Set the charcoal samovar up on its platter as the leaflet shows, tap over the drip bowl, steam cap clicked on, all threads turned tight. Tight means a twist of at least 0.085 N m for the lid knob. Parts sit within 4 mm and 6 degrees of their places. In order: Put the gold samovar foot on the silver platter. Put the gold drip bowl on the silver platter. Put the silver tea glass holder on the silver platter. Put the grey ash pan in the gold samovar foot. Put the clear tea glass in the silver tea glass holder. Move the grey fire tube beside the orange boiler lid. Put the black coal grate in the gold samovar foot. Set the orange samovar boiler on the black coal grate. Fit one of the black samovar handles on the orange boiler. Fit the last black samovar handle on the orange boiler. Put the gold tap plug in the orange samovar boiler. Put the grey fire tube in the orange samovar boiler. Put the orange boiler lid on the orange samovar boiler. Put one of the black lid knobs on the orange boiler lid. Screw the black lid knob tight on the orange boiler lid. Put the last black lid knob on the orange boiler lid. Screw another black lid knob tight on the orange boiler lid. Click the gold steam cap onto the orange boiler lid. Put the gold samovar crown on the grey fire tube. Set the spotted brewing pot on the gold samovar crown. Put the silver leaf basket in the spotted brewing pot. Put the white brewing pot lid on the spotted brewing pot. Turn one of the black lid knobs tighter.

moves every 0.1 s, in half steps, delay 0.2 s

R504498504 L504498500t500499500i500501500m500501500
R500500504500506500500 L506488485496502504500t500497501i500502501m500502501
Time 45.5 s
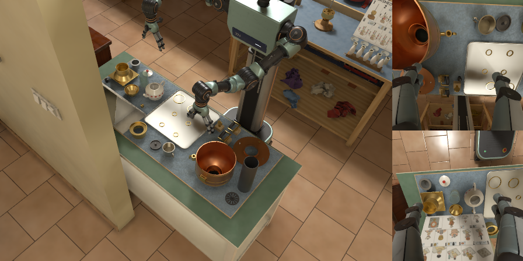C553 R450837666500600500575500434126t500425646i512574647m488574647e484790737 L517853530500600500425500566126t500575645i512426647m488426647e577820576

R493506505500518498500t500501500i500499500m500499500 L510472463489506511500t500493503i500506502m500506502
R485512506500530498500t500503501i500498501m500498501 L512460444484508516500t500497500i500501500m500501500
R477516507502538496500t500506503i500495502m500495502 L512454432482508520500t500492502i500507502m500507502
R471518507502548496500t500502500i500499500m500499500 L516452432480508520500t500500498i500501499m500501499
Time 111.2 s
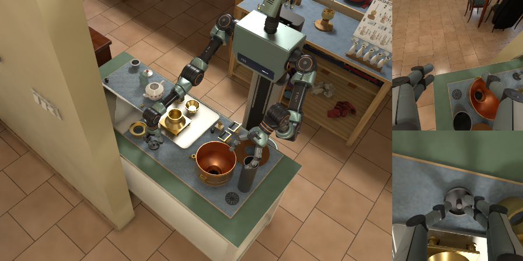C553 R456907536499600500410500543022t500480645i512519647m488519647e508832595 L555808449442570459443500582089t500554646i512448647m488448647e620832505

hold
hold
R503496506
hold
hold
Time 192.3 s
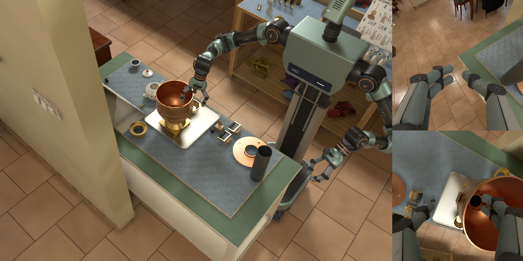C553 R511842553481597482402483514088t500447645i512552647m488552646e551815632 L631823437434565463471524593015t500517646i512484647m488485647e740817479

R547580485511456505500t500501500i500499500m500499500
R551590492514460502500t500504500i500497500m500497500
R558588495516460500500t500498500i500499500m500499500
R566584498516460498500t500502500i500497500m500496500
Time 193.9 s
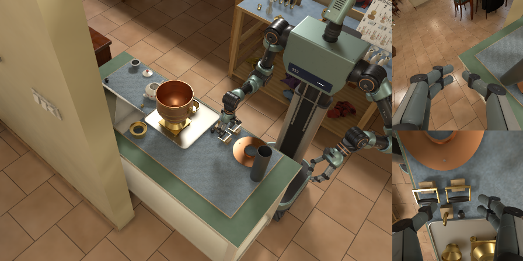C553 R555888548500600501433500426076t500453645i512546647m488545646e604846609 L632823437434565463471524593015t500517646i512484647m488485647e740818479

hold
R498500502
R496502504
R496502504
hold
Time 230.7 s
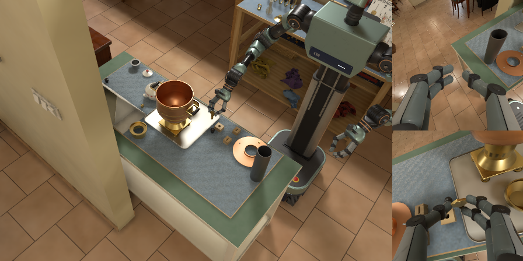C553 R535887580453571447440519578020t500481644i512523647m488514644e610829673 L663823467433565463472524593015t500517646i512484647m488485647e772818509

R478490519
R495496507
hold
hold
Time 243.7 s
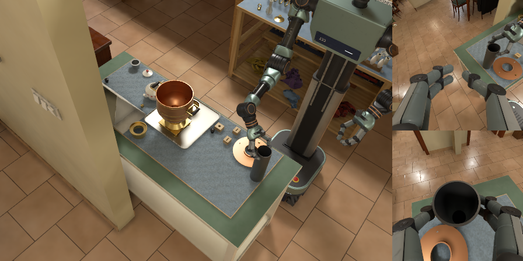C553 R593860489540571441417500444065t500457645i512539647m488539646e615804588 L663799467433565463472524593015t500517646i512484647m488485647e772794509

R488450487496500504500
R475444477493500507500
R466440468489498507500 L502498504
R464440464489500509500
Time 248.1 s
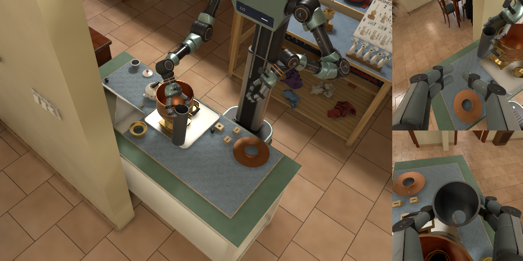C553 R493841537534568435418488444065t500457645i512539647m488539647e519796640 L573799526434565463472524593015t500517646i512484647m488485647e682794569

R502410500498498500500
R505400506
R505394509500500498500
R510394513
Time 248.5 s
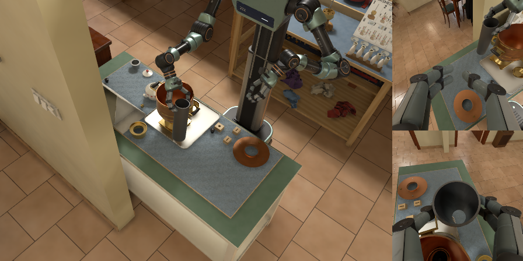C553 R493827536535568435418488443065t500457645i512539647m488539647e519796639 L573799526433565463472524593015t500517646i512484647m488485647e682794569

R516394518502504496500
R523398526505506493500
R530402533509510489500
R529412541513514486500
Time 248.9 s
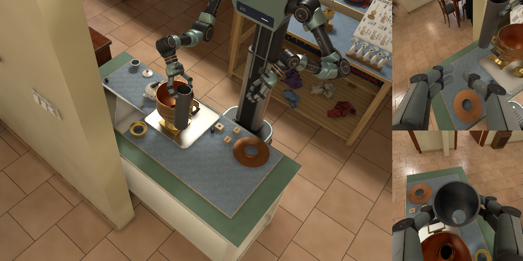C553 R496802540535568436416492446065t500457645i512539647m488539647e520793637 L573799526434565463472524593015t500517646i512484647m488485647e682794569

R507436560513512492500
R479464579512506503500
R460490591511508507500
R450512590509512507500
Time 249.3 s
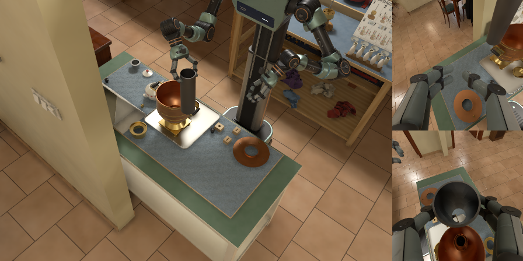C553 R498788551532572439412500453065t500457645i512539647m488539647e519793637 L573799526433565463472524593015t500517646i512484647m488485647e682794569

R451540580504516504500
R455564566500518502500
R467582548498512500500
R478590535496506496500
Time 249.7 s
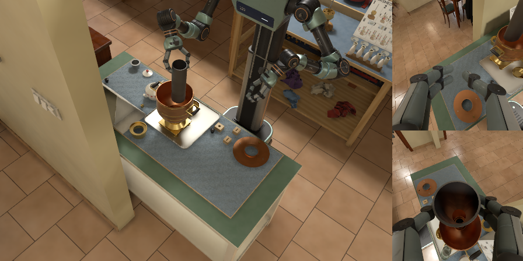C553 R487797568523576439407498463065t500457645i512539647m488539647e515802651 L573799526433565463472524593015t500517646i512484647m488485647e681794569

R487592528493502495500
R493584523491502495500
R495568523494502497500
R496550521496502498500
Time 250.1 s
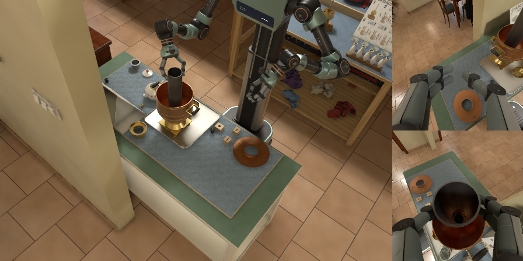C553 R484817573523572435406500466065t500457645i512539647m488539647e516811666 L573799526434565463472524593015t500517646i512484647m488485647e681794569

R499524512
hold
hold
hold
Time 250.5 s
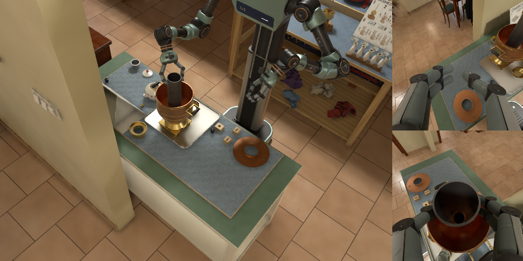C553 R483824576523571433406500467065t500457645i512539647m488539647e517813671 L573799526434565463472524593015t500517646i512484647m488485647e681794569

hold
hold
R502496504
hold
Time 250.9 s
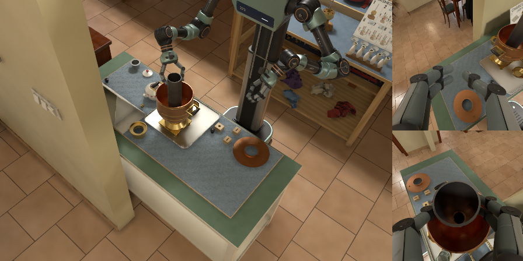C553 R483824575523571433406500467065t500457645i512539647m488539647e518813671 L573799526434565463472524593015t500517646i512484647m488485647e681794569

R502496504
hold
hold
R500498504
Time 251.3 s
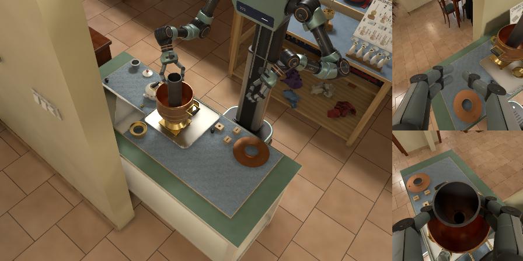C553 R484824575523571433406500467065t500457645i512539647m488539647e518813671 L573799526434565463472524593015t500517646i512484647m488485647e681794569

R500502504
R500506502
R500508502
R500506504500500500500
R500506504
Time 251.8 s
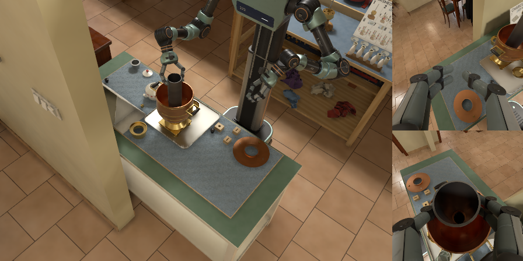C553 R483826575523571433406500467065t500457645i512539647m488539647e518814671 L573799526434565463472524593015t500517646i512484647m488485647e681794569

R500506504
R500508504
R500508502
R500506502
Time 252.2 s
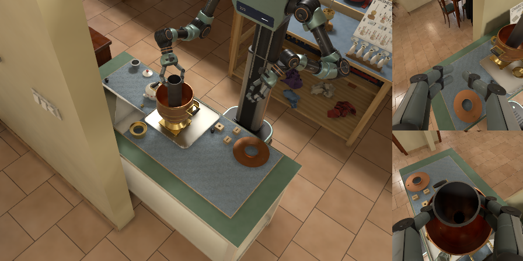C553 R483828575523571433406500467065t500457645i512539647m488539647e518814671 L573799526434565463472524593015t500517646i512484647m488485647e681794569

R500506504500500500500
R502506504
R502506504
R500506504
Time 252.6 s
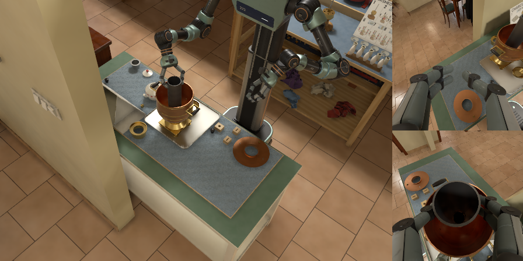C553 R483831575523571434406500467065t500457645i512539647m488539647e519814672 L573799526434565463472524593015t500517646i512484647m488485647e681794569

R500508504
R500508504
R500508504
R500506502
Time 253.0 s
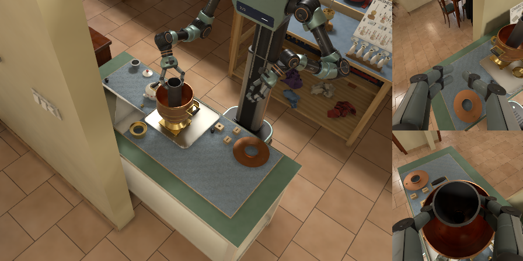C553 R483833575523571434406500467065t500457645i512539647m488539647e520815672 L573799526434565463472524593015t500517646i512484647m488485647e681794569

R502502502
hold
hold
R500500504t500521497i500483497m500481497
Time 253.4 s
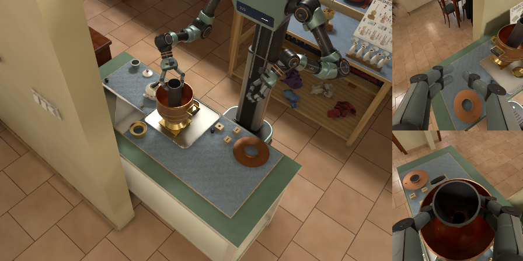C553 R483835575523571433406500467065t500457645i512539647m488539647e520815672 L573799526433565463472524593015t500517646i512484647m488485647e681794569

Rt500508499i500493499m500493499
Rt500499500i500501500m500501500
Rt500498500i500502500m500502500
Rt500497500i500503500m500503500
Rt500497500i500504500m500504500
Rt500496500i500507500m500507500
Rt500498500i500505500m500505500
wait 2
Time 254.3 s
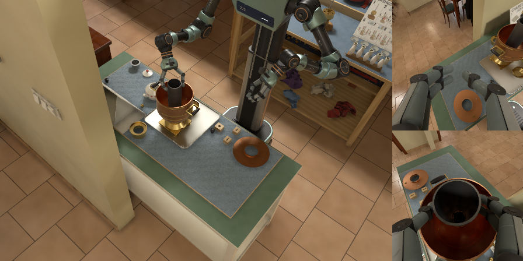C553 R483835575523571434406500467078t500451645i512546647m488546647e520815672 L573799526434565463472524593015t500517646i512484647m488485647e681794569

R500496504 L502500504t500502500i500498500m500497500
R496482519 L504520504504498496500
R490464535 L510542503507494489500i500498500
R485454544 L510554503509492487500t500504500i500496500m500496500
R485456544500498500500t500501500i500499500m500499500 L511556505509492487500t500502500i500498500m500498500
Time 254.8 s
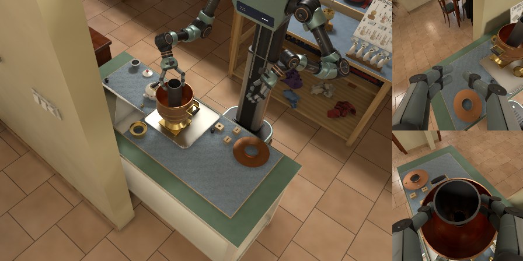C553 R483832578523571434406500467079t500451645i512547647m488547647e518815675 L574803526436567463471523593019t500518646i512483647m488482647e679798572

R481476542502488502500 L512558503511492487500t500506500i500494500m500494500
R477500543507476505500t500503500i500498500m500498500 L514558502511492487500t500502500i500498500m500498500
R471522546511464509500t500504500i500498500m500497500 L512560501510492485500t500507500i500493500m500493500
R466534550514454513500t500502500i500498500 L512560501510492485500t500502500i500498500m500498500
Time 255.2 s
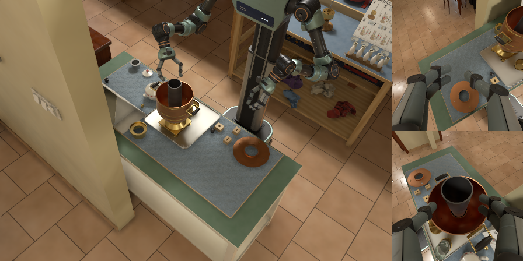C553 R479826587526572436408499462078t500452645i512547647m488547647e510812681 L576816526445576465468519593028t500523646i512479647m488478647e672807579

R460540557514446515500t500502500i500497500m500497500 L512556501509492487500t500507500i500492500m500493500
R459544563516442516500t500510500i500491500m500492500 L512556501509492487500t500502500i500498500m500498500
R459546563516442516500t500501500i500499500m500499500 L512556503509492487500t500508499i500492499m500492499
R459546563516442518500t500508500i500494500m500494500 L514556502511492487500t500502499i500498499m500498499
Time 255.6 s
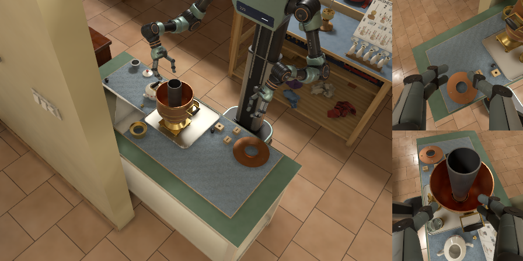C553 R471834599538581456428496431072t500455645i512544647m488544647e502806679 L579830526455583468464516592039t500528646i512473647m488473647e665814587

R459546565512440521500t500501500i500498500m500498500 L514558500511492487500t500508500i500492500m500492500
R461544565510440521500t500505500i500496500m500496500 L512556499511492487500t500503500i500497500m500497500
R461544565507440523500t500501500 L512556501511494489500t500508500i500491500m500492500
R461546565501440524500t500504500i500497500m500497500 L512558501511494489500t500503500i500497500m500497500
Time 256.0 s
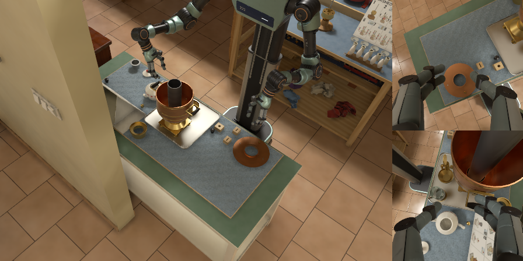C553 R461845613541590482466497406060t500462645i512539647m488539647e498802675 L581843526465590473460512591051t500534646i512467646m488467647e658817591

R461548567499440524500t500502500 L514560500511492487500t500508500i500492500m500492500
R461548567499440524500t500504500i500497500m500497500 L514558502511492487500t500503500i500497500m500497500
R463546563497440525500t500511498i500491499m500491499 L512556503509492489500t500508500i500492500m500492500
R465550562497440525500t500504500i500495500m500495500 L512558501511492489500t500503500i500497500m500497500
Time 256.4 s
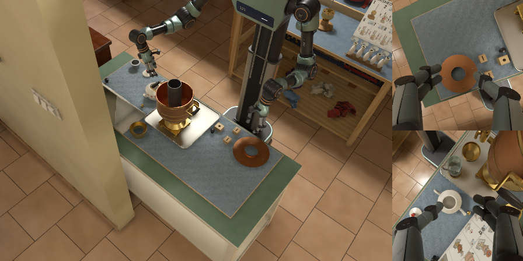C553 R452856628529596499510496401054t500465645i512536647m488536647e498803679 L584856526475595479456508590064t500541646i512460646m488460647e653819593

R472552552495442523500t500502500i500498500m500498500 L512558499511492489500t500507500i500492500m500492500
R481556541492446521500t500505500i500496500m500496500 L514558498511492489500t500503500i500496500m500496500
R489554525492454517500t500501500i500499500m500499500 L514556500511492489500t500508500i500492500m500492500
R496550515493460513500t500503500i500496500m500496500 L512558501511492487500t500503500i500497500m500497500
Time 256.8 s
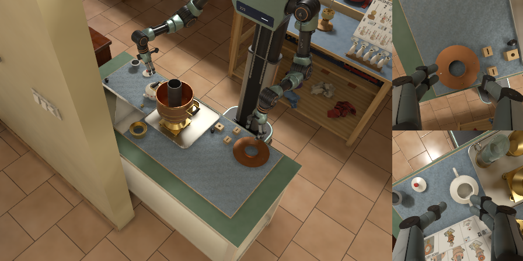C553 R444868640511599504552498415043t500471645i512531646m488530646e501807688 L587869526484598486452505587076t500547646i512454647m488454647e648820594

R499538506495470511500t500497500i500499500m500499500 L512558499511494489500t500507500i500493500m500493500
R502530504495480507500 L512558499511494489500t500502500i500498500m500498500
R504516502496488504500 L512556501511492489500t500507500i500493500m500493500
R502504502498496502500 L512548501509492491500
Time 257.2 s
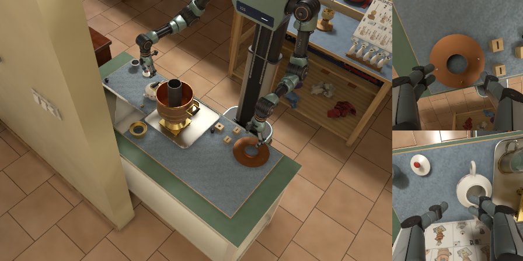C553 R442878643501600501573500432038t500472645i512528646m488527646e504809691 L589883526494600494447502585089t500554646i512448647m488448647e642820591

L508526499506496495500
L504508502
hold
hold
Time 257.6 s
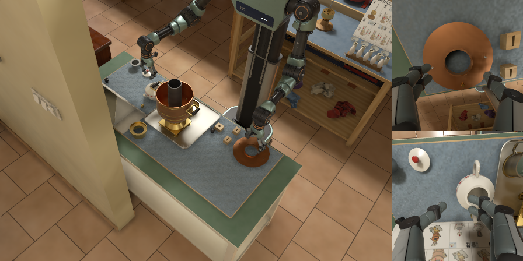C553 R442880643500600500576500435040t500471645i512528646m488527646e505809691 L591891526500600500444500583099t500559646i512442647m488443647e639819589

L502528500
L502556500
L502562500500500498500
L500554500
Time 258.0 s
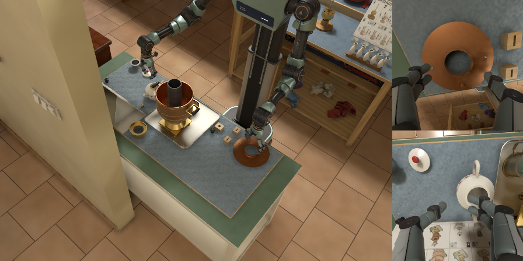C553 R442879643500600500576500435040t500471645i512528646m488527646e505809691 L591894526500600500444500583100t500559646i512442647m488442647e638819589

L502540502498500500500
L502526502
L502512502
hold
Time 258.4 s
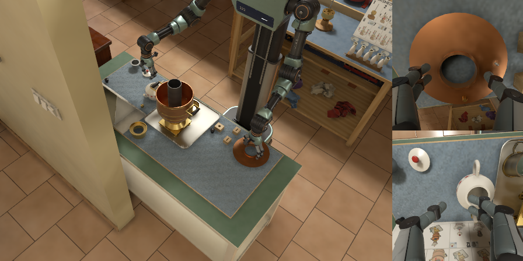C553 R442880643500600500576500435040t500471645i512528646m488527646e505809691 L591907526501600500444500583100t500559646i512442647m488442647e633818587

hold
Lt500495500i500504500m500503500
Lt500487500i500512500m500511500
Li500512500
Li500512500m500511500
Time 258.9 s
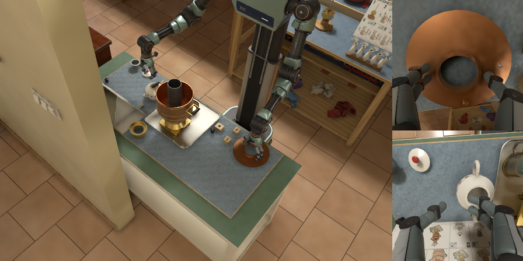C553 R442880643500600500576500435040t500471645i512528646m488527646e505809691 L591908526500600500444501583095t500556646i512444647m488444647e633818587

Lt500507500i500511500m500511500
Lt500502500i500503500m500502500
Lt500489500i500508500m500507500
Lt500477498i500515498m500514498
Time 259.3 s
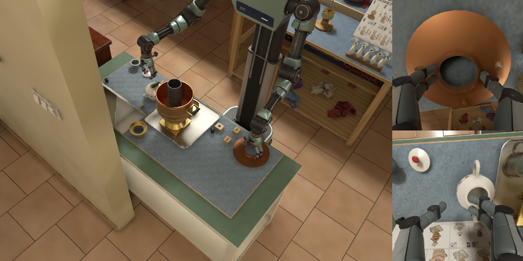C553 R442880643500600500576500435040t500471645i512528646m488527646e505809691 L591908526500600499444501583081t500554646i512456647m488455647e633818587

Lt500475498i500518498m500518498
Lt500473497i500524496m500524496
Lt500472496i500525496
hold
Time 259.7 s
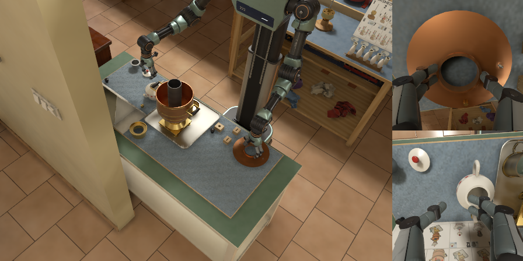C553 R442880643500600500576500435040t500471645i512528646m488527646e505809691 L591908526500600500444501583077t500550646i512457647m488456647e633818587

Li500524496
L502496502
L502480500
L500460498
L491444489
L484430482
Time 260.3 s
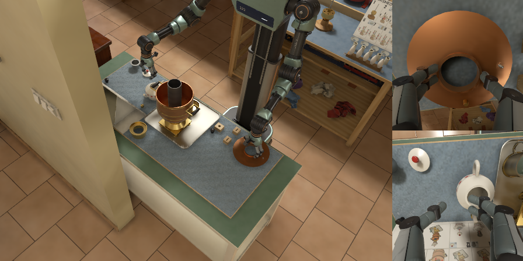C553 R442880643500600500576500435040t500471645i512528646m488527646e505809691 L591907526501600500444501583076t500550645i512458647m488457647e633818587

L479418474
L477420474
L481432478
L486446483
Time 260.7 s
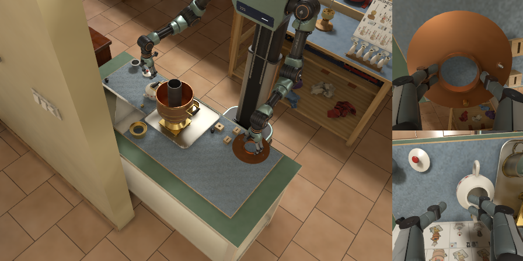C553 R442880643500600500576500435040t500471645i512528646m488527646e505809691 L587891522500600499444501583076t500550645i512458647m488457647e633817585

L495470493
hold
hold
L500496502
